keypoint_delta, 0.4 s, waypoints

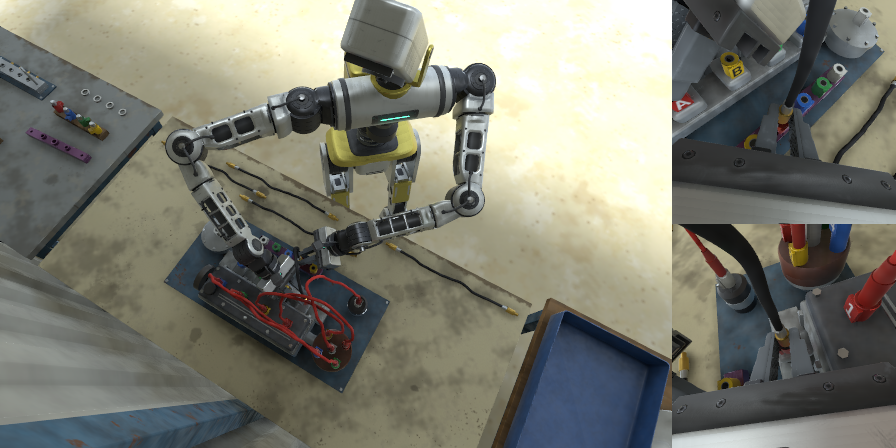R -88 1087 232, 62 65 -44, -58 0 -82, 14. L -93 1102 349, -76 64 -10, -13 0 99, 14. Base. Camera 1176, 0 92 38, 100 -1 0

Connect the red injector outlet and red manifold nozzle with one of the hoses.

R500498499492502490508502513 L498496500502504513505504487 B500500500
